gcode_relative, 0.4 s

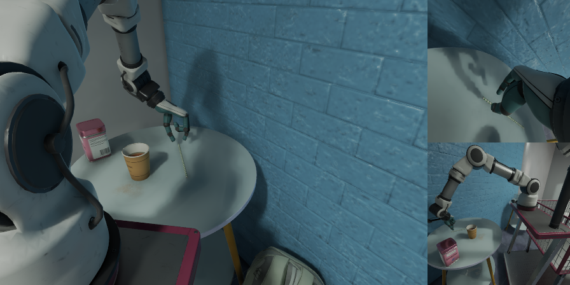R 896 -73 42, -24 -9 -97, 34 -94 0, 13, tips 15 27 125, 15 66 126, 6 44 74, -10 40 66. Camera 129 -317 488, 85 13 -51, 15 -99 -1

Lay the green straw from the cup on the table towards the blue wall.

G91 G1 X2.0 Y0.6 Z73.9 A0.0 B0.0 C0.0 S13.6
